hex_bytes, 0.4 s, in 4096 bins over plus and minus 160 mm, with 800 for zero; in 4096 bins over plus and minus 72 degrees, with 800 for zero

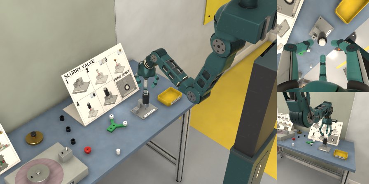R 44 1320 1580, 0 100 0, 81 0 -59, 56, tips 0 -39 153, 30 18 153, -30 18 153. Base. Camera 1497, 0 65 76, 100 0 0

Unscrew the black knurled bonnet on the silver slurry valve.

80B7E988080080080EC348008557E27737AE7D688D7AE7D6800800800
